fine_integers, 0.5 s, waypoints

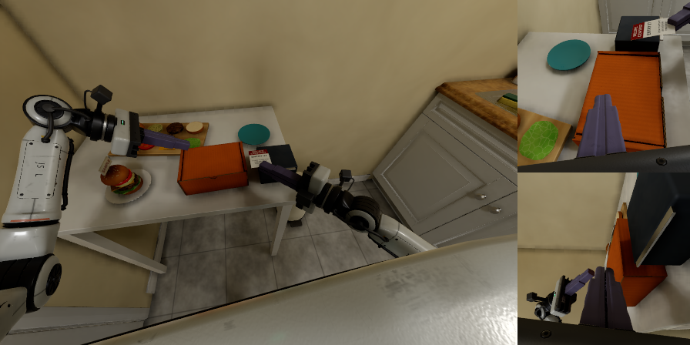R 446 -104 981, 76 65 -10, -14 1 -99, 0. L 569 114 998, 18 -77 -62, -97 -22 0, 0. Base. Head -13 52. Camera 143 -17 1353, 61 -14 -78, -22 -97 0
44645,-10388,98105,-15062,7879,-5772,19,56941,11375,99839,18941,-15095,9244,0,0,0,0,-2256,9010

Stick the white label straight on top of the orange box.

49003,-179,98461,-15110,7751,-5648,0,56965,11371,99834,18935,-15091,9244,0,-17,-2,-5,-2239,9015
